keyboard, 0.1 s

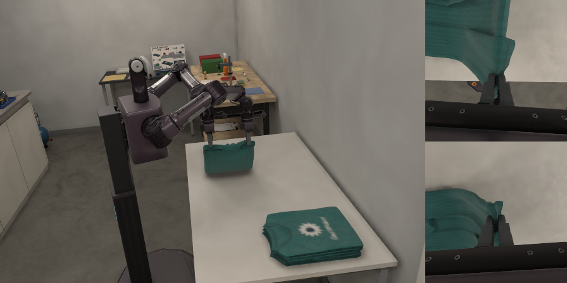R 129 811 1736, 1 99 -14, 10 -14 -99, 7. L -71 800 1718, 2 99 -13, 10 -13 -99, 5. Base. Camera 1048, -3 41 91, 100 7 0

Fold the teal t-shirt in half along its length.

R> w1 x1 L> r1 x5
